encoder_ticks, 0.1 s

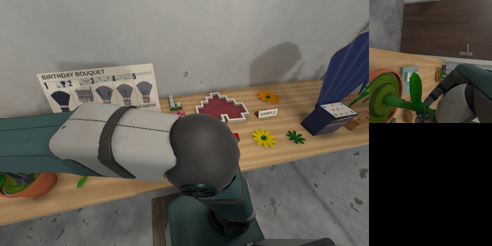R joints -74 16 85 23 -60, 258 631 171, 63 34 -70, -47 88 0, 10, tips 15 29 124, 15 63 126, 6 43 73. Torso joints 318. Base. Head -12 49. Camera 17 157 507, 65 -13 -75, -20 -98 0
1202,2227,3019,2306,1369,10,15,29,124,15,63,126,6,43,73,318,0,0,2048,1917,2602

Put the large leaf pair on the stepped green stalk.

1201,2231,3046,2275,1369,7,15,30,124,16,61,125,6,43,73,318,0,0,2048,1917,2602
